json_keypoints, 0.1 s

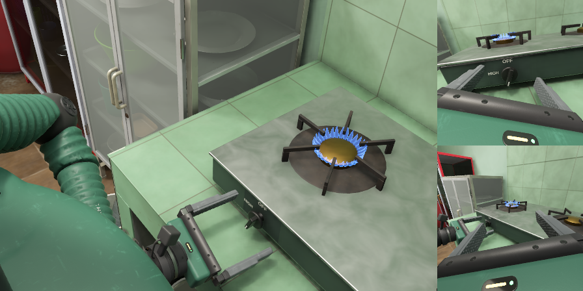R 315 -242 943, 83 55 -7, 55 -80 22, 110. L 450 8 806, 97 -20 -10, -22 -91 -34, 110. Camera 1 -342 1525, 53 51 -68, 70 -71 2
{"right": {"points": [215.2, -307.5, 951.4, 279.2, -189.2, 928.6, 350.8, -293.8, 957.3]}, "left": {"points": [333.4, 32.3, 818.5, 435.8, -51.1, 784.1, 464.8, 67.8, 828.1]}}

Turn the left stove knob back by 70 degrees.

{"right": {"points": [215.2, -307.6, 951.3, 279.3, -189.3, 928.5, 350.9, -293.9, 957.3]}, "left": {"points": [333.3, 32.8, 819.4, 435.7, -50.6, 785.0, 464.8, 68.2, 829.0]}}
